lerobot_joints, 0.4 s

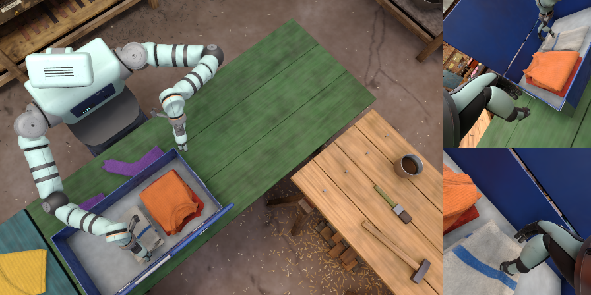R joints 69 37 -30 72 70 -96 59, 687 -200 50, -12 0 -99, 99 3 -12, 55, tips 13 6 104, 18 73 105, 4 73 105. L joints 81 73 -39 128 106 -101 84, 486 162 222, 0 0 -100, -94 35 0, 28, tips 13 -19 104, 18 -60 106, 4 -60 106. Torso joints 158. Base. Camera 897 -4 1470, -23 21 -95, 63 77 2
{"right_j1.pos": 68.9, "right_j2.pos": 36.6, "right_j3.pos": -30.2, "right_j4.pos": 71.6, "right_j5.pos": 69.7, "right_j6.pos": -96.3, "right_j7.pos": 58.5, "right_grip.pos": 68, "right_thumb_x.pos": 13.0, "right_thumb_y.pos": 5.5, "right_thumb_z.pos": 104.1, "right_index_x.pos": 17.6, "right_index_y.pos": 73.3, "right_index_z.pos": 104.7, "right_middle_x.pos": 3.5, "right_middle_y.pos": 73.1, "right_middle_z.pos": 105.2, "left_j1.pos": 81.2, "left_j2.pos": 72.6, "left_j3.pos": -39.4, "left_j4.pos": 127.6, "left_j5.pos": 106.5, "left_j6.pos": -101.5, "left_j7.pos": 83.7, "left_grip.pos": 35, "left_thumb_x.pos": 12.6, "left_thumb_y.pos": -18.8, "left_thumb_z.pos": 104.5, "left_index_x.pos": 17.5, "left_index_y.pos": -59.6, "left_index_z.pos": 105.8, "left_middle_x.pos": 3.7, "left_middle_y.pos": -60.0, "left_middle_z.pos": 105.7, "t1.pos": 158.2, "forward.pos": 0.0, "left.pos": 0.0, "turn_left.pos": 0.0}

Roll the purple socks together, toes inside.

{"right_j1.pos": 68.5, "right_j2.pos": 40.0, "right_j3.pos": -28.5, "right_j4.pos": 80.8, "right_j5.pos": 72.7, "right_j6.pos": -102.3, "right_j7.pos": 64.4, "right_grip.pos": 69, "right_thumb_x.pos": 12.7, "right_thumb_y.pos": 5.2, "right_thumb_z.pos": 104.0, "right_index_x.pos": 17.6, "right_index_y.pos": 73.2, "right_index_z.pos": 104.8, "right_middle_x.pos": 3.3, "right_middle_y.pos": 73.6, "right_middle_z.pos": 104.6, "left_j1.pos": 81.1, "left_j2.pos": 72.6, "left_j3.pos": -39.5, "left_j4.pos": 127.5, "left_j5.pos": 106.4, "left_j6.pos": -101.5, "left_j7.pos": 83.7, "left_grip.pos": 35, "left_thumb_x.pos": 12.5, "left_thumb_y.pos": -19.0, "left_thumb_z.pos": 104.5, "left_index_x.pos": 17.5, "left_index_y.pos": -59.7, "left_index_z.pos": 105.9, "left_middle_x.pos": 3.7, "left_middle_y.pos": -60.0, "left_middle_z.pos": 105.8, "t1.pos": 158.2, "forward.pos": -0.1, "left.pos": -0.1, "turn_left.pos": 0.0}
